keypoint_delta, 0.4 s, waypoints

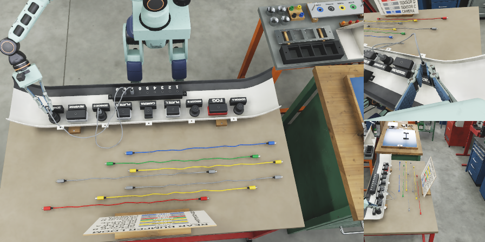R -509 1303 640, 39 71 -59, -84 0 -55, 14. Base. Camera 1397, 4 91 41, 100 -5 0

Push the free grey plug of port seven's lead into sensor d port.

R500511500489501493511501507 B501500500
